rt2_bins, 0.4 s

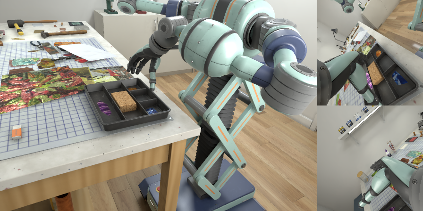R 510 -98 426, 54 77 -34, 80 -59 -9, 96, tips 15 -12 123, 21 106 124, 4 106 125, -13 107 122. L 469 94 125, 28 1 -96, 2 100 1, 96, tips 15 25 116, 21 -118 116, 4 -119 117, -13 -120 113. Camera 754 740 437, -41 -76 -50, -89 45 6

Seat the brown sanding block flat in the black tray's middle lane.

0 128 128 128 128 128 128 0 128 128 128 128 128 128 128 128 128 128 128 128 124 137 131 128 128 128 0 128 128 128 128 128 128 128 128 128 128 128 128
